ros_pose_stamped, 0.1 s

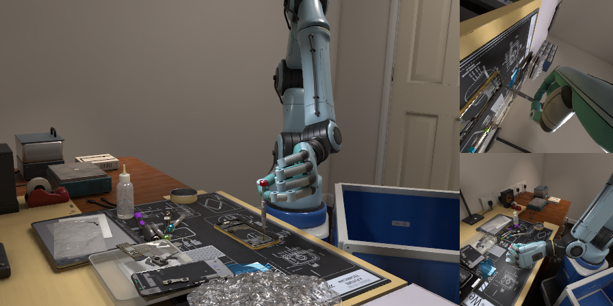R 289 508 107, 80 55 -25, -57 82 -2, 0, tips 21 45 128, 22 65 130, 8 53 75, -12 51 66, -26 49 60. Camera 180 1314 361, 21 -96 -21, -98 -21 2
pose: {position: {x: 0.2886, y: 0.5080, z: 0.1070}, orientation: {x: -0.242, y: 0.752, z: 0.176, w: 0.588}}
gripper: {position: 0.0000}
thumb: {thumb_x: 0.0213, thumb_y: 0.0452, thumb_z: 0.1279}
index: {index_x: 0.0222, index_y: 0.0646, index_z: 0.1295}
middle: {middle_x: 0.0080, middle_y: 0.0534, middle_z: 0.0748}
ring: {ring_x: -0.0118, ring_y: 0.0508, ring_z: 0.0664}
little: {little_x: -0.0261, little_y: 0.0494, little_z: 0.0604}

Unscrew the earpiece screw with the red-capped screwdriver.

pose: {position: {x: 0.2898, y: 0.5055, z: 0.1051}, orientation: {x: -0.146, y: 0.773, z: 0.093, w: 0.610}}
thumb: {thumb_x: 0.0227, thumb_y: 0.0524, thumb_z: 0.1245}
index: {index_x: 0.0231, index_y: 0.0576, index_z: 0.1250}
middle: {middle_x: 0.0080, middle_y: 0.0526, middle_z: 0.0754}
ring: {ring_x: -0.0119, ring_y: 0.0510, ring_z: 0.0661}
little: {little_x: -0.0252, little_y: 0.0485, little_z: 0.0609}
